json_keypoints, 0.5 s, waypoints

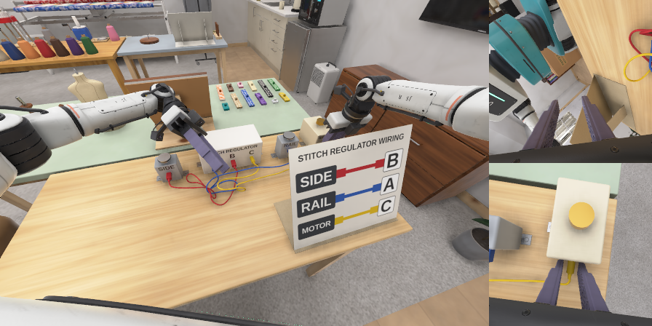R 682 -256 887, 21 8 -97, 36 -93 0, 28. L 419 97 1025, -62 -72 -32, 57 -13 -81, 44. Base. Head 6 48. Camera 149 8 1347, 66 7 -74, 11 -99 0
{"right": {"points": [657.0, -266.0, 1003.5, 673.8, -234.1, 886.5, 690.8, -278.6, 886.5]}, "left": {"points": [493.2, 183.1, 1062.9, 437.6, 92.5, 998.7, 401.1, 100.7, 1050.7]}, "base": [0.0, 0.0, 0.000], "head": [0.106, 0.839]}

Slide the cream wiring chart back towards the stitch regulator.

{"right": {"points": [642.6, -276.8, 1072.8, 659.4, -245.0, 955.9, 676.5, -289.5, 955.9]}, "left": {"points": [529.4, 133.2, 1116.0, 475.9, 42.7, 1049.9, 438.3, 50.1, 1101.3]}, "base": [0.2, 0.0, 0.000]}
